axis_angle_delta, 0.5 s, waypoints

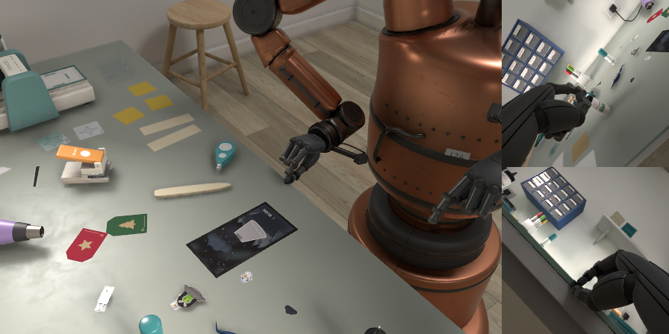R 393 -196 -2, 82 -6 -57, 57 -5 82, 0, tips 14 36 102, 14 51 104, 5 37 57, -8 35 50. L 485 130 153, 31 -11 -95, -89 33 -33, 0, tips 28 -66 80, 24 -92 102, 4 -34 54, -8 -31 49. Camera 1056 185 643, -63 -45 -63, -58 81 0

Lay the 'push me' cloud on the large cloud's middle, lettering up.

right position: -0.1 0.0 0.1; thumb: 0.0 0.5 -0.2; index: 0.0 -0.7 -0.2; middle: 0.0 0.1 -0.3; ring: 0.0 0.1 -0.3
left position: 0.0 0.0 0.0; thumb: 0.0 0.0 0.0; index: 0.0 0.0 0.0; middle: 0.0 0.0 0.0; ring: 0.0 0.0 0.0
